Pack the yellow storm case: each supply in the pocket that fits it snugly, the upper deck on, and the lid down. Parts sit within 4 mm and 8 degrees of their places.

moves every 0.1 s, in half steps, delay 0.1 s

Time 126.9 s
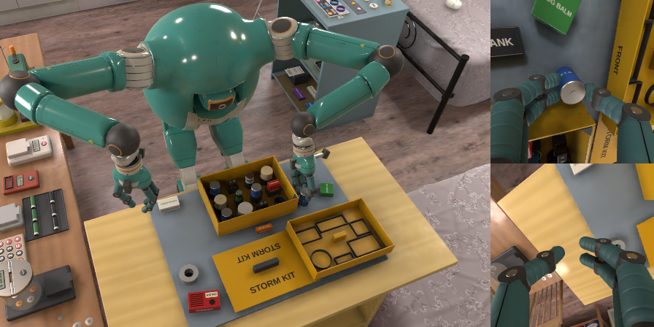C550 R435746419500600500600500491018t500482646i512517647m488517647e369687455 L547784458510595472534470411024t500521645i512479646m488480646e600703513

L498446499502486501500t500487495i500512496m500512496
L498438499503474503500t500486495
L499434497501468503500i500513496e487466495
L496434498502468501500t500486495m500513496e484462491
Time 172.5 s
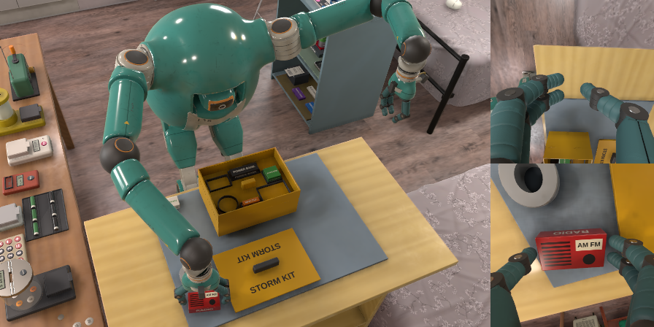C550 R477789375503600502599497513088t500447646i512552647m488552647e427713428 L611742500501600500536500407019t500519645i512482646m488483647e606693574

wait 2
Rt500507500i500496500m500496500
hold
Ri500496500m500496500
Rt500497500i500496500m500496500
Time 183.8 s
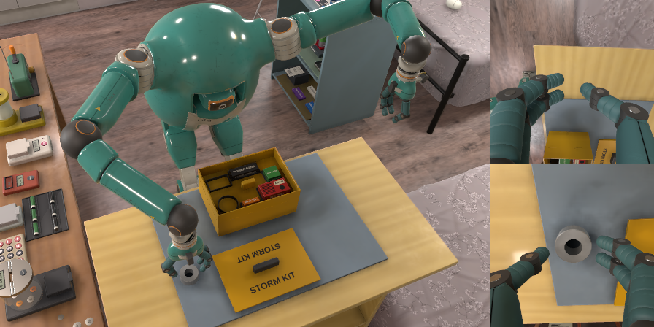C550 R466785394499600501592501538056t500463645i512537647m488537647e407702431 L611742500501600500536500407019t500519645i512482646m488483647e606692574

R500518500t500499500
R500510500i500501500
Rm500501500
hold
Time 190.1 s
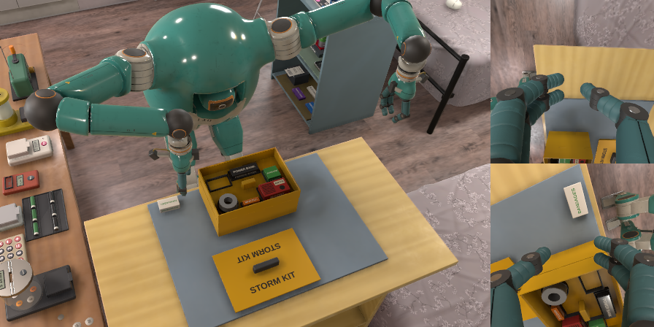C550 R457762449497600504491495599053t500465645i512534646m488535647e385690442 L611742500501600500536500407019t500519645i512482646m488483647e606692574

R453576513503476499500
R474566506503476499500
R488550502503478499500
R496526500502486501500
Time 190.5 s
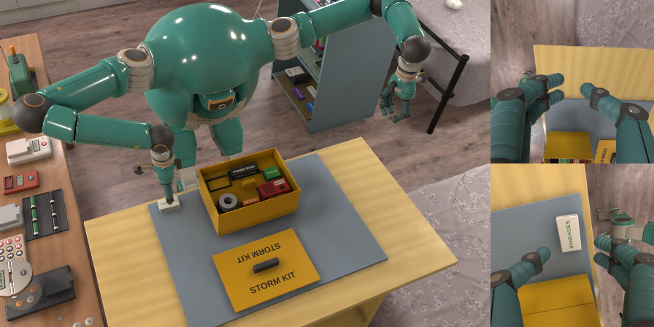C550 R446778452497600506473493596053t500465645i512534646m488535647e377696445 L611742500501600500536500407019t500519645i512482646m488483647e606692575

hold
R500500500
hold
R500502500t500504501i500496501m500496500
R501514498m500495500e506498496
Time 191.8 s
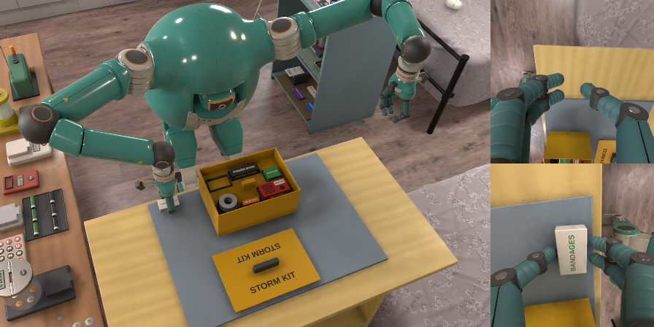C550 R446790451497600507467492594042t500470645i512529646m488529646e380701442 L611742500501600500536500407019t500519645i512482646m488483647e606692574

hold
Rt500504500i500496500m500496500
hold
Rt500504500i500495500m500496500
Rt500504500i500496500m500496500
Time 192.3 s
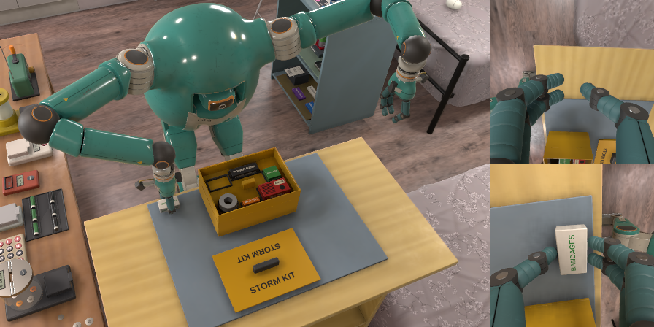C550 R446790451497600507467492594036t500473645i512526646m488526646e380701442 L611742500501600500536500407019t500519645i512482646m488483647e606692574

Rt500504500i500496500m500496500
Rt500499500i500501500m500496500
Rt500505498i500496499m500497499
Rt500512497i500491498m500493498
Rt500517494i500488496m500489496
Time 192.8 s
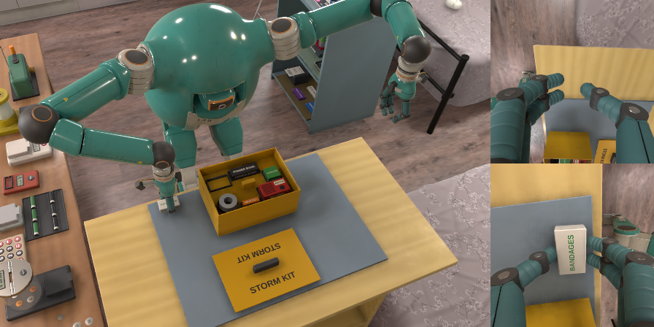C550 R446790451497600507467492594033t500474645i512524646m488523647e380701442 L611742500501600500536500407019t500519645i512482646m488483647e606692574

Rt500516495
R500494500t500516494i500487496m500488496
R500480500t500516495
R502460501
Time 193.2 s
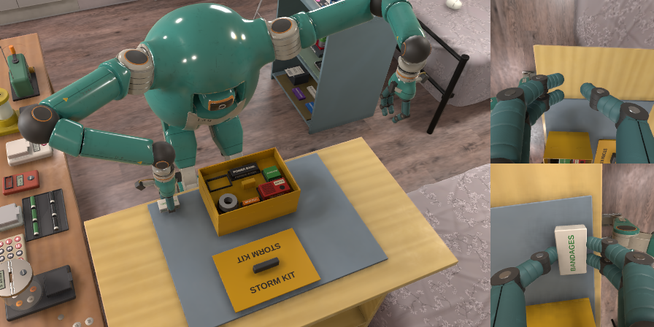C550 R446790451497600507467492594030t500476645i512523646m488523646e379701442 L611742500501600500536500407019t500519645i512482646m488483647e606692574

R512436503502500501500
R526420506504498502500
R540418508504498502500
R552420510504498502500e543460485
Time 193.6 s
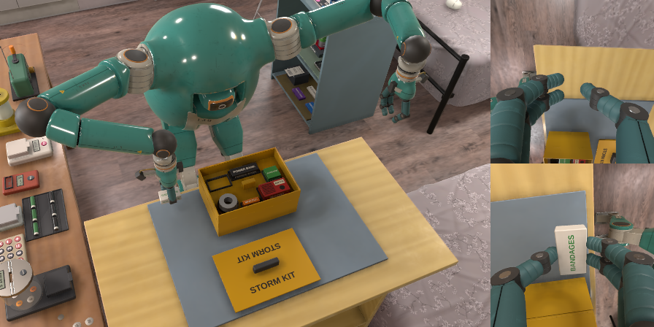C550 R448777452496600508467491594030t500476645i512523646m488523646e379696443 L611742500501600500536500407019t500519645i512482646m488483647e606692574

R560426512504498502500
R564432513504498502500
R570438514506498502500
R575444513506498502500
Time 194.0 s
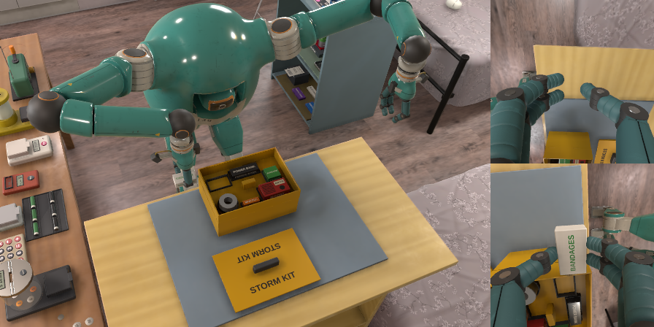C550 R461760454495599510465489593030t500476645i512523646m488523646e391688439 L611742500501600500536500407019t500519645i512482646m488483647e606692574

R582462516504498500500e585478483
R584484517503498499500e589486484
R564526513504498502500e574508483
R540564508504498502500e549530481
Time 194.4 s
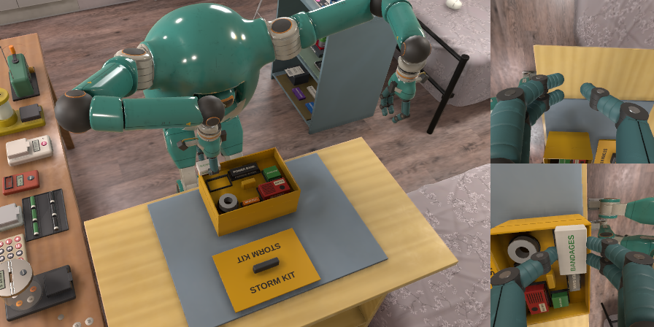C550 R478752458494599513464485592030t500476645i512523646m488523646e409684435 L611742500501600500536500407019t500519645i512482646m488483647e606692574

R516568502e528534485
R504552500e510524491
R500526500
R499508502
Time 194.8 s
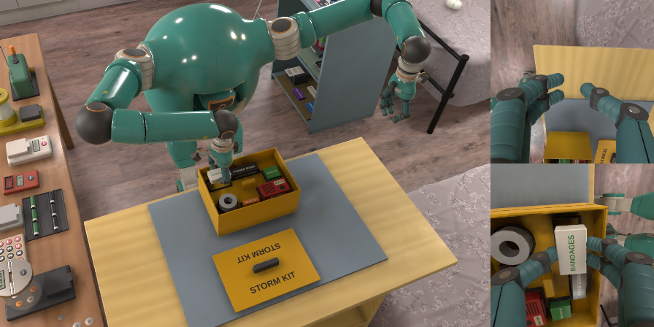C550 R484765459493599515463483592030t500476645i512523646m488523646e418690432 L611742500501600500536500407019t500519645i512482646m488483647e606693574

hold
hold
R499510497
R497520497
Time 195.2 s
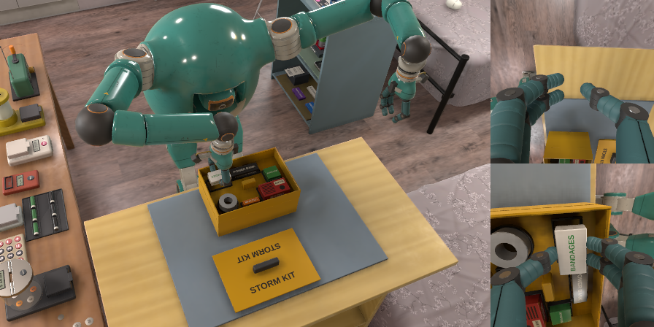C550 R484765459493599515463484592030t500476645i512523646m488523646e418690432 L611742500501600500536500407019t500519645i512482646m488483647e606692574

R499522497
R500518500
R500514500
R500510500
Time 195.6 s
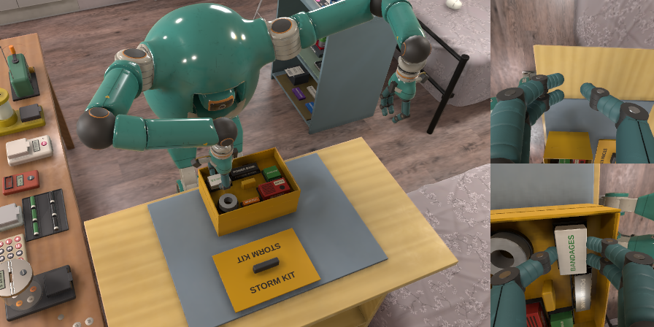C550 R483770458493599515463484592030t500476645i512523646m488523646e418693431 L611742500501600500536500407019t500519645i512482646m488483647e606692574

R500506500
hold
hold
Rt500508498i500494499m500494499
R500500500t500501500i500499500m500499500
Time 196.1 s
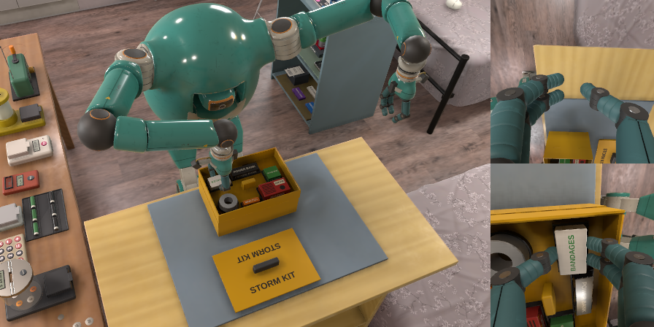C550 R484771458493599515463484592030t500476645i512523646m488523646e418694431 L611742500501600500536500407019t500519645i512482646m488483647e606692574

Rt500498500i500501500m500501500
R499496497t500497500i500502500m500502500
R500482500493500497500i500502500m500502500
R499470502485500494500
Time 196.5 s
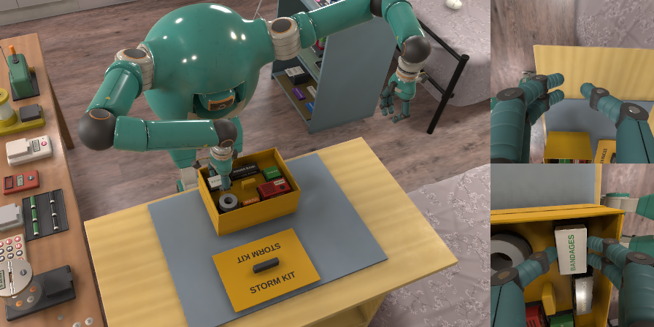C550 R483770458493599514463485592035t500473645i512525647m488525647e417692431 L611742500501600500536500407019t500519645i512482646m488483647e606692574

R498474504481500492500i500501500
R498486506481500492500t500499500i500501500m500501500
Ri500501500m500501500
Ri500501500m500501500
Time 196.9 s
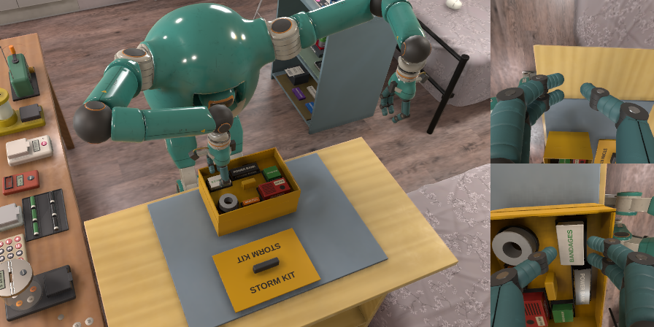C550 R483766459499600501463499593037t500472645i512526647m488526647e416689433 L611742500501600500536500407019t500519645i512482646m488483647e606692574

R501500498500500500500i500501500m500501500
hold
Rt500504500i500495500m500496500
Rt500512500i500488500m500488500
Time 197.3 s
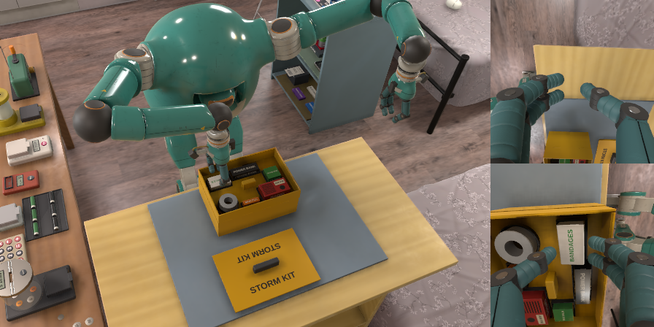C550 R483766459499600501463499593038t500472645i512527647m488527647e416689433 L611742500501600500536500407019t500519645i512482646m488483647e606692574

Ri500488500m500488500
Rt500508500i500493500m500492500
Rt500504499i500496499m500496499
Rt500503500i500496500m500497500
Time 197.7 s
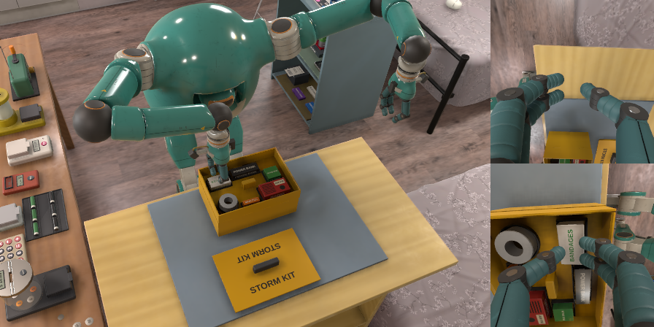C550 R483766459499600501463499593016t500483645i512516647m488516647e416689433 L611742500501600500536500407019t500519645i512482646m488483647e606692574

Rt500503499i500496499m500497499
Rt500509497i500493498m500493498
Rt500501500i500498500m500499500
Rt500505498i500495498m500495498
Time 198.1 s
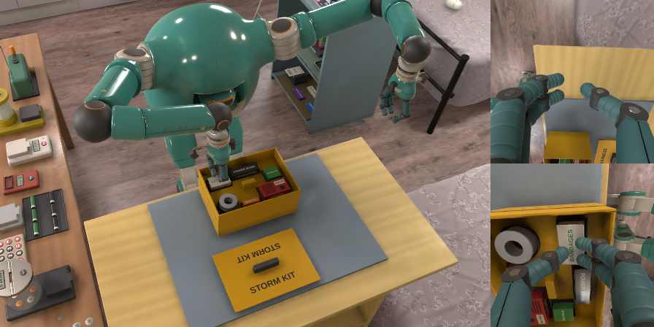C550 R483766459499600501463499593004t500490643i512510645m488511645e416689433 L611742500501600500536500407019t500519645i512482646m488483647e606692574

R500502500t500499501i500500501m500500501
R500506500t500497502i500502501m500502501e504496502
R500512500
R500514500
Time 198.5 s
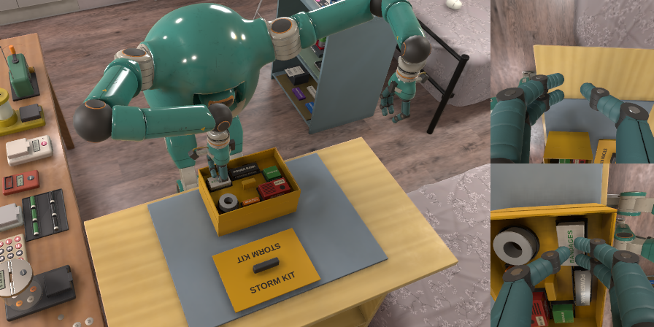C550 R483767459499600501463499593007t500487645i512511646m488512646e417688433 L611742500501600500536500407019t500519645i512482646m488483647e606692574

R499514502
R499514502i500501500
R499516502
R499518502
